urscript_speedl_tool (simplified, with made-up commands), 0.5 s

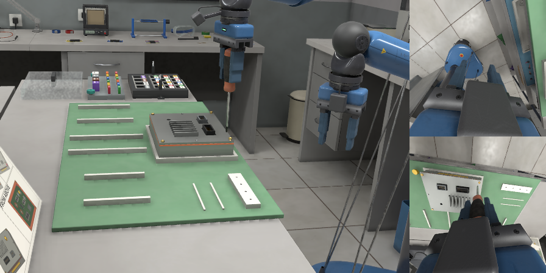R 73 264 1169, 0 100 0, 50 0 -86, 30. L 310 375 1056, 0 100 0, -88 0 48, 50. Base. Camera 1342, 2 34 94, 100 -5 0

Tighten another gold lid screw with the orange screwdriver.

right: speedl(in_tool([0.011, 0.015, 0.014, 0.00, 0.00, 0.00]), a=5)
right: rq_move(254)
left: speedl(in_tool([0.000, 0.000, 0.000, 0.00, 0.00, 0.00]), a=5)
left: rq_move(119)
set_base([0.000, 0.000, 0.000])
